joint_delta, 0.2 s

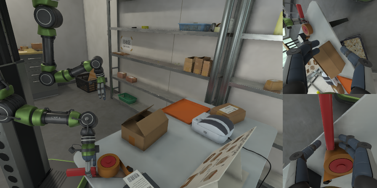R joints -9 0 87 -40 -84 -92, 470 -228 43, 0 0 -100, -25 97 0, 46, tips 0 -32 146, 12 31 147, -12 31 146. L joints 8 -16 131 -6 -106 -88, 392 200 221, 26 -52 -81, -8 82 -56, 54, tips 0 36 145, 12 -35 147, -12 -35 147. Torso joints 659. Base. Camera 747 -749 666, -9 92 -39, 99 12 4

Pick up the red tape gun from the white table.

R500501487499509508501t500500500i500500500m500500500 L500500500500500500501t500500500i500500500m500500500 B500500500
